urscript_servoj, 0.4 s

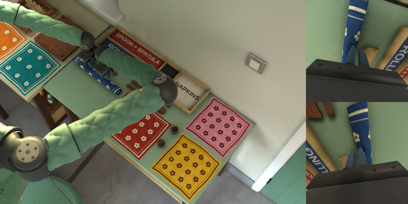R joints 89 36 -118 102 82 -62 -6, 734 -141 41, 0 0 -100, -97 26 0, 10. L joints 86 20 -114 91 85 -65 -32, 766 -25 41, 0 0 -100, 97 -26 0, 11. Torso joints 732. Base. Camera -161 -813 1809, 43 19 -88, 42 -91 0
servoj([1.5461, 0.6294, -2.0567, 1.7799, 1.4277, -1.0837, -0.1129]) # right
rq_move(231) # right
servoj([1.5032, 0.3514, -1.9877, 1.5915, 1.4837, -1.1278, -0.5616]) # left
rq_move(230) # left
set_torso([0.732])
set_base([0.000, 0.000, 0.0000])

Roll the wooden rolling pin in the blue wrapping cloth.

servoj([1.5447, 0.6281, -2.0575, 1.7786, 1.4219, -1.0828, -0.1107]) # right
servoj([1.5017, 0.3502, -1.9898, 1.5892, 1.4786, -1.1258, -0.5605]) # left
set_base([0.000, 0.000, 0.0002])
